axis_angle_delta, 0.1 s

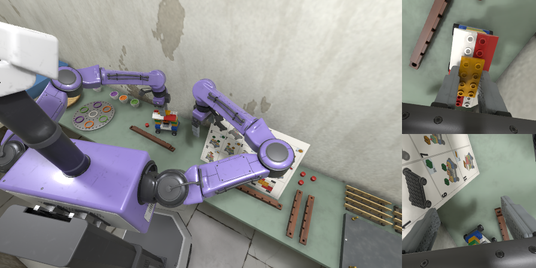R 419 -269 231, 0 0 -100, -87 49 0, 94. L 553 -26 150, 0 0 -100, 100 4 0, 31. Base. Camera -124 -362 896, 60 12 -79, 19 -98 0

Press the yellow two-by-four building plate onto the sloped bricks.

right position: 0.0 0.0 0.0
left position: -0.1 0.0 0.2; rotation: 0.64 0.72 -0.28 0.4; gripper: 0.0
base: 0.0 0.0 0.0
